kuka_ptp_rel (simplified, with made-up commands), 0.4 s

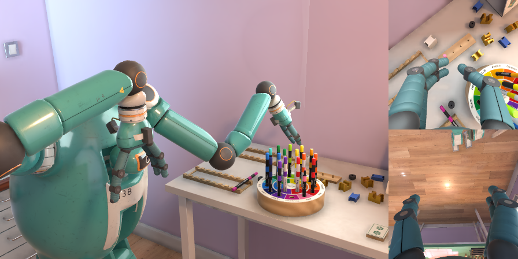R joints 108 78 -60 128 122 -99 0, 303 -189 334, 0 0 -100, 18 98 0, 126, tips 0 -75 146, 12 74 147, -12 74 147. L joints 56 20 68 97 -22 -103 59, 446 639 155, 41 31 -86, 59 -81 -1, 16, tips 0 17 145, 12 -16 147, -12 -16 146. Torso joints 477. Base. Camera 829 -924 764, -44 84 -33, 89 45 -5

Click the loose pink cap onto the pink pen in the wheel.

R: PTP_REL {A1 -0.07, A2 -0.07, A3 -0.06, A4 -0.06, A5 -0.07, A6 0.02, A7 -0.04}
L: PTP_REL {A1 -10.14, A2 -3.26, A3 15.17, A4 0.29, A5 32.29, A6 12.54, A7 -19.25}
L: GRIP(15.8)
